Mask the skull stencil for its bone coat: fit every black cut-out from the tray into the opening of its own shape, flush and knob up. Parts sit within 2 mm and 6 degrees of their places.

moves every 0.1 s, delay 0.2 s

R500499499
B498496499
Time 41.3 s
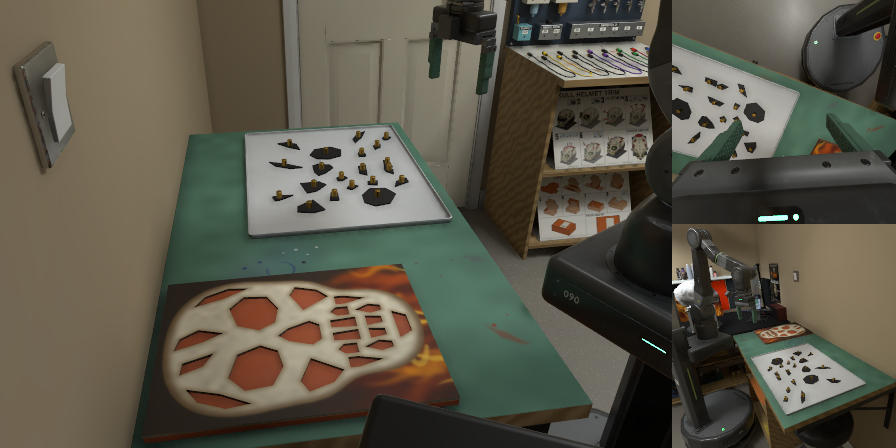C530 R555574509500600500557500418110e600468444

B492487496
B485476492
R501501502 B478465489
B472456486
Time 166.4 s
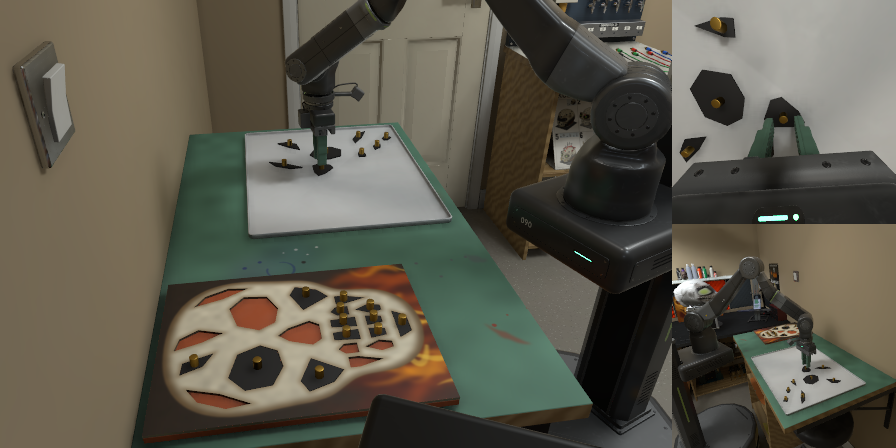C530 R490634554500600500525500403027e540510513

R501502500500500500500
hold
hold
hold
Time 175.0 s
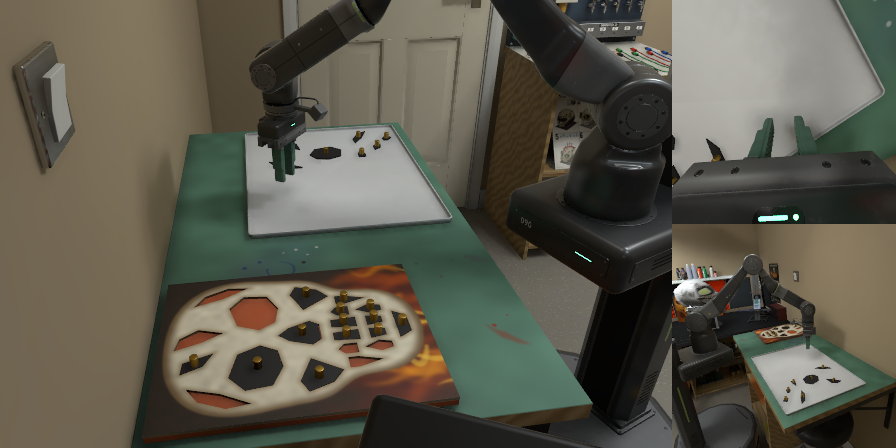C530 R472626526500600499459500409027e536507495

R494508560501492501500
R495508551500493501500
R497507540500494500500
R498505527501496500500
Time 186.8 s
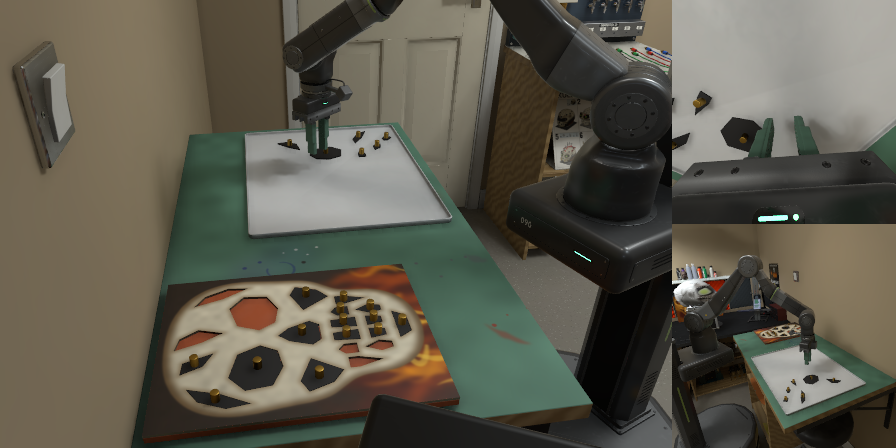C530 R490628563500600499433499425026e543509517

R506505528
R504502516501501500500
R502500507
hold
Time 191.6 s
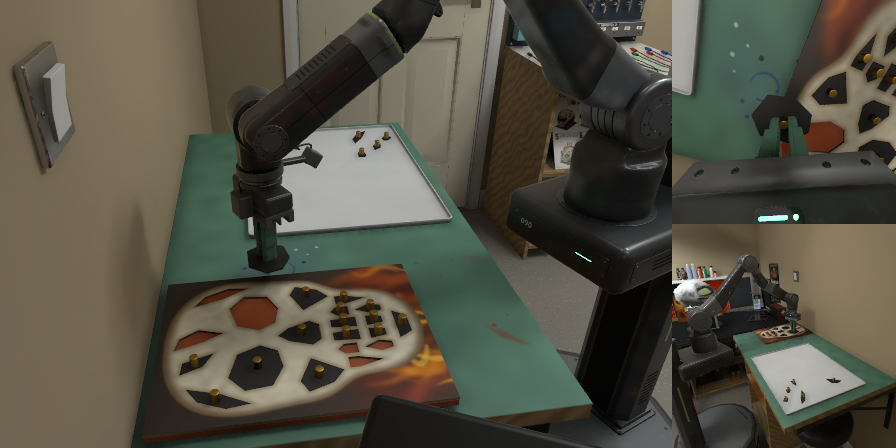C530 R471625438501600500562500421010e540506447

R496507467499490500500
R497505480499494500500
R498502490500497500500
hold
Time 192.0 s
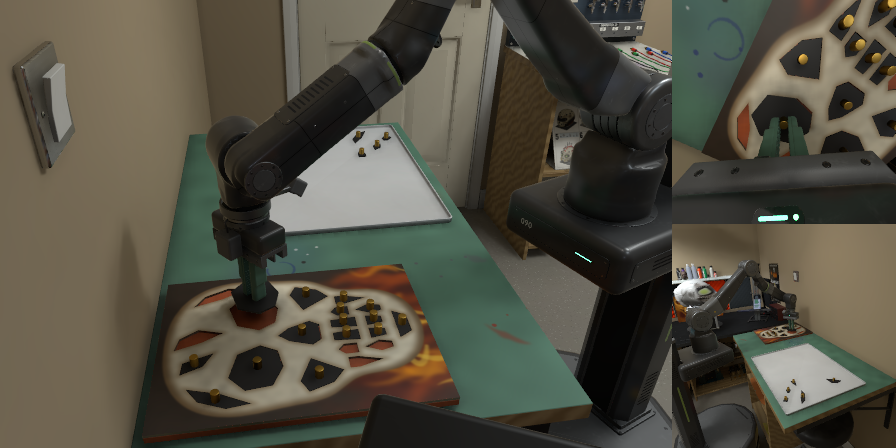C530 R469629422501600500573500432010e539512438

R501500500
hold
hold
hold
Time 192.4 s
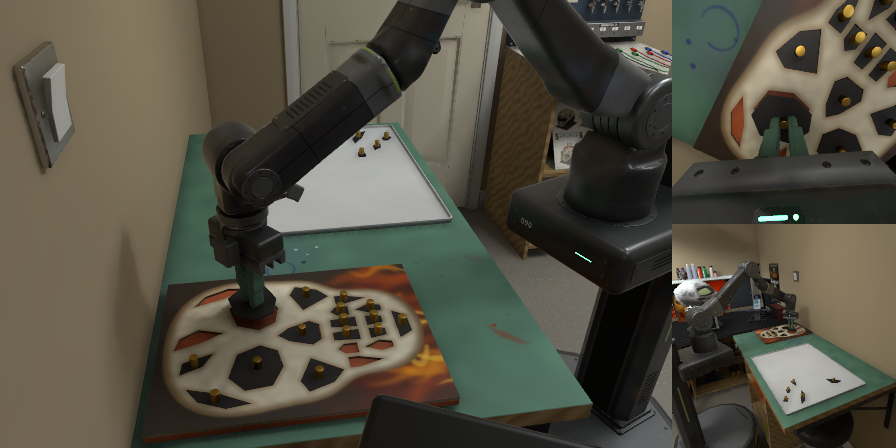C530 R468629421501600500574500432010e539513437

hold
hold
R501499501
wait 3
R501503500
R501507500500499501500
R501509500
R501509500
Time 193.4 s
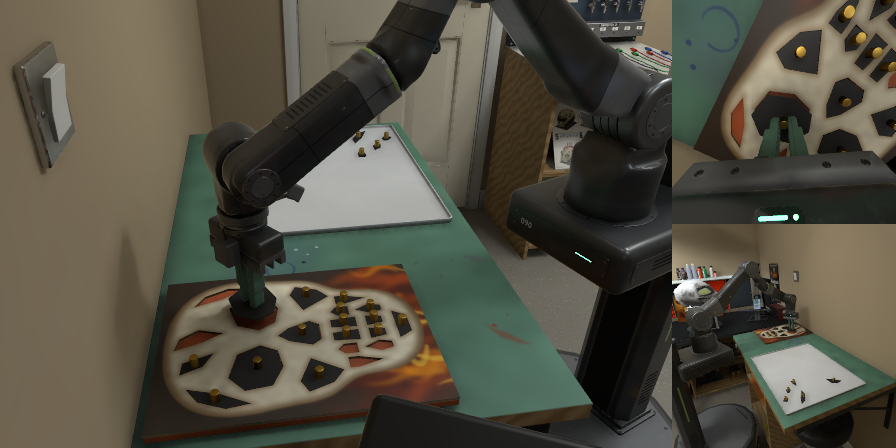C530 R468630421501600500574500433010e539513437

R501507500
R501504500
hold
R501500501
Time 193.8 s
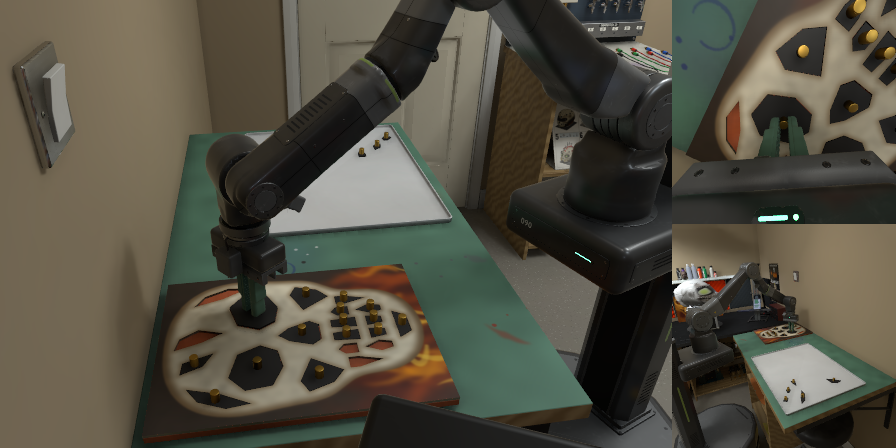C530 R469634421500600500574500433010e538515437

hold
hold
R500499500500500500510
R500499500500500500507
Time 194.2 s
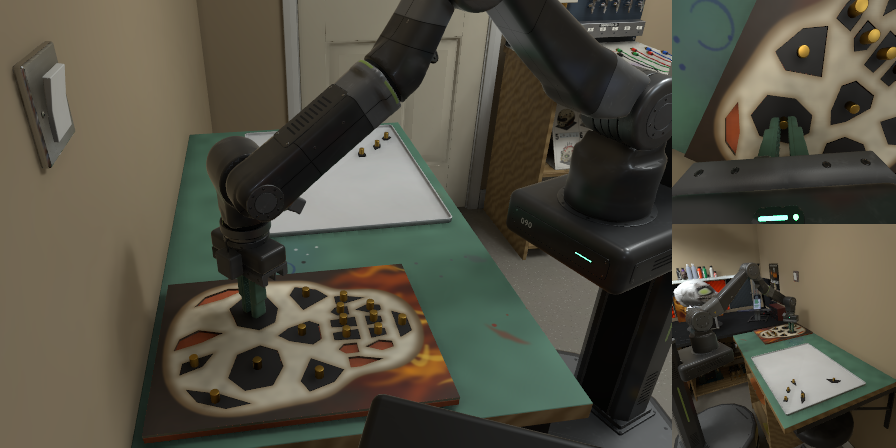C530 R469634421500600500574500433010e538515437

hold
hold
hold
hold
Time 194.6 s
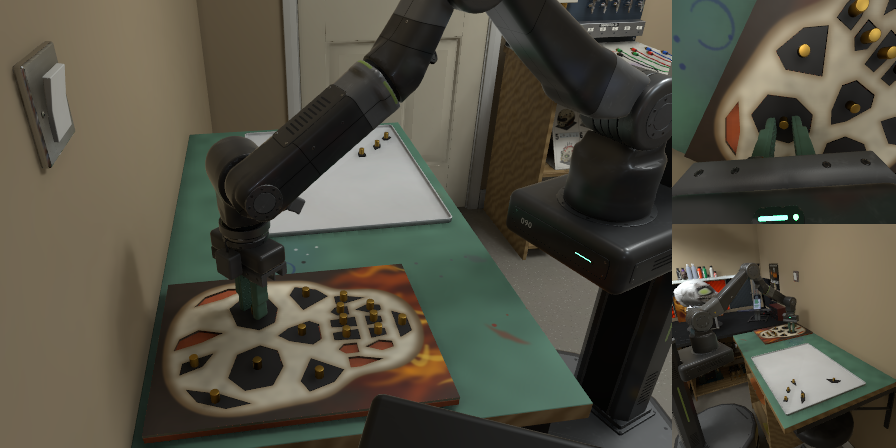C530 R468634421500600500574500433020e537515437

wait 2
R501495500
R502490501
R503486506
R504486512500500500509
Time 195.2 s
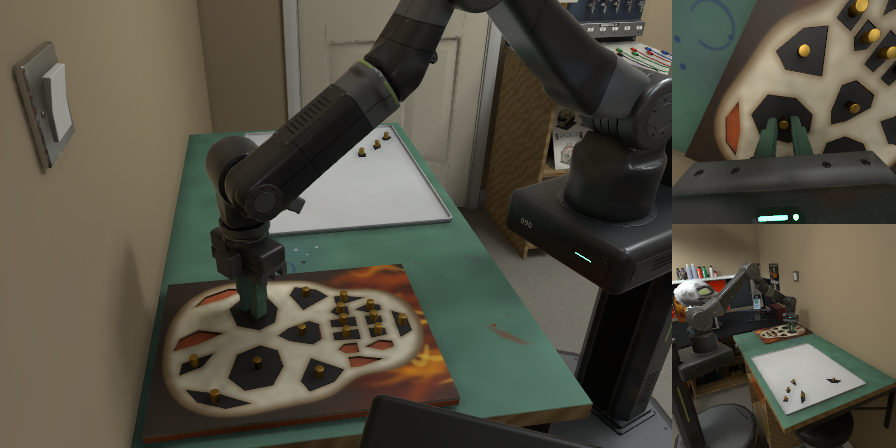C530 R468633421500600500574500433017e538514437

R508486523
R512487533
R515489546
R517493554500499500500
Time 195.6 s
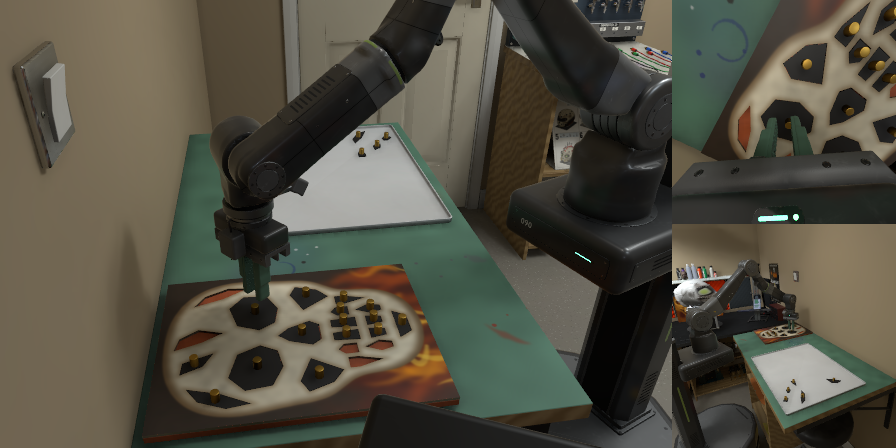C530 R471627429500600500574500433018e541507443

R519497559
R519499560
R519499561
R520499561500499500500
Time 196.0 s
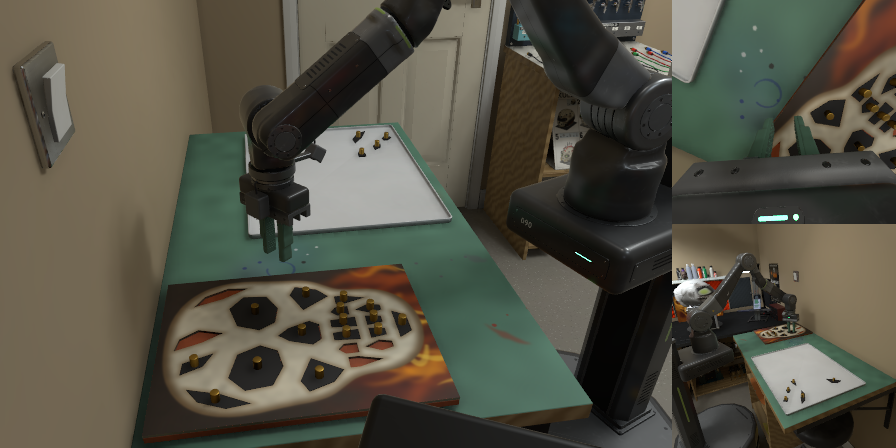C530 R478625453500600499575500434026e543499456

R520499561
R520499561501499500500
R520499561
R520499560
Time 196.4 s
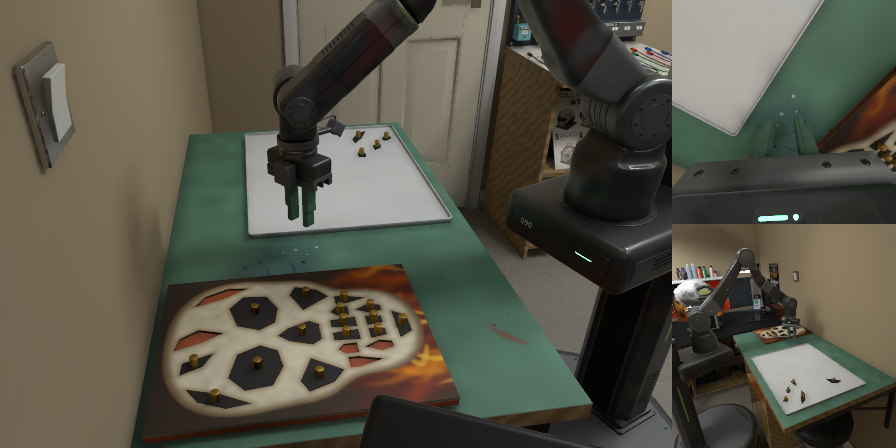C530 R486625480500600499576500435026e545495471

R519499560
R519499560501499500500
R520499561
R520499561
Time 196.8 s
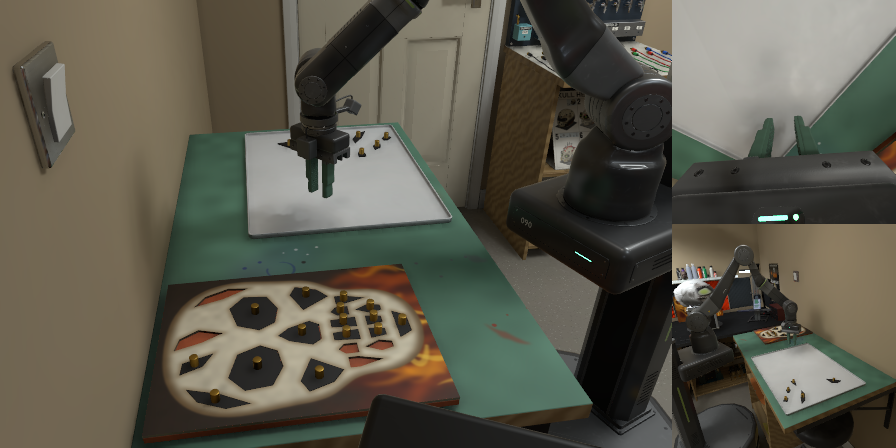C530 R494625506500600499576500435026e547493486

R520500560
R520500560500499499500
R520502560
R519504560
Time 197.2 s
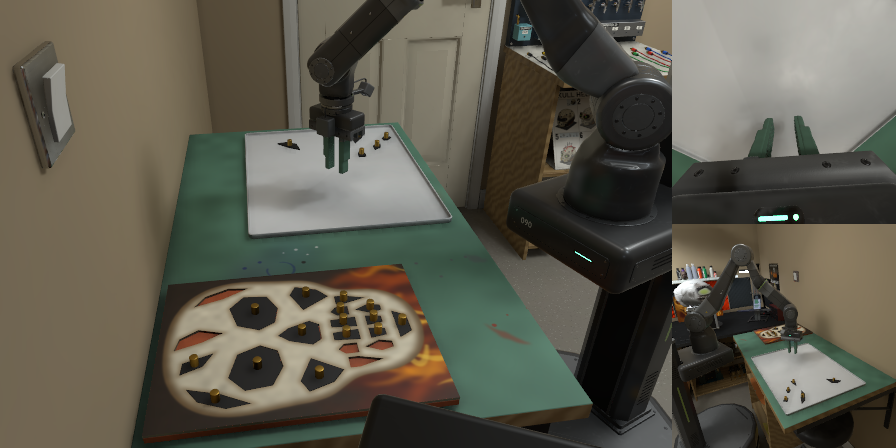C530 R502625533500600499577500436026e550494502

R519507559
R519508556
R516508548501499500500
R513507538
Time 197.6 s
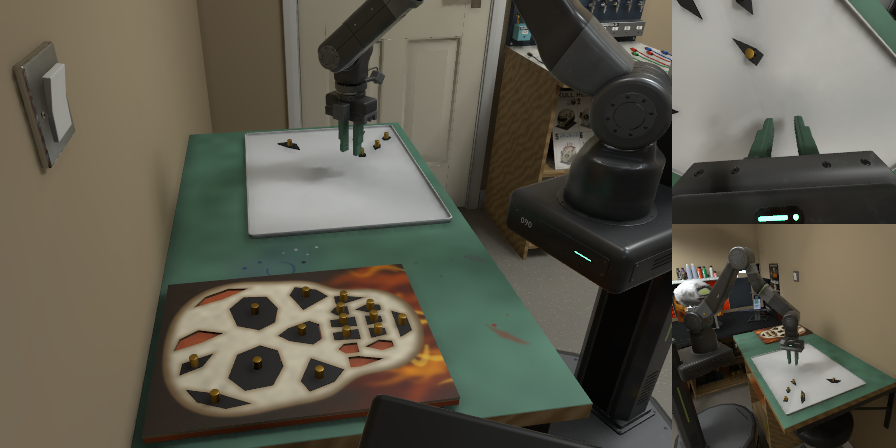C530 R509628560500600499577499436026e552500518

R509505526
R505503515
R502501506
R501500501
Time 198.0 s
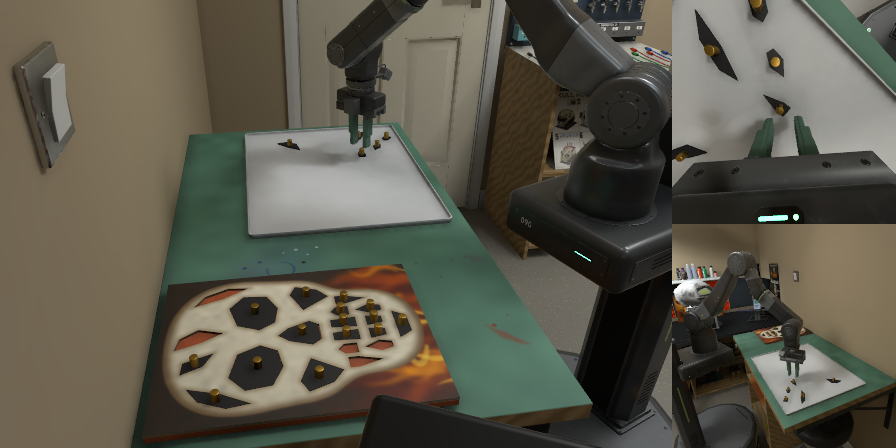C530 R514630575500600499578499437026e553504526

hold
hold
hold
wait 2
R500499498
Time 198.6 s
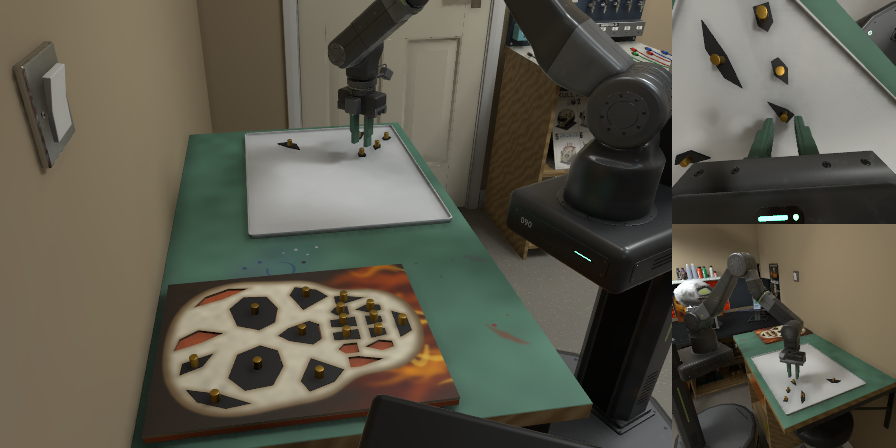C530 R514631576501600500578499437026e553504526

hold
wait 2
R501505500
R501510500
R500512500
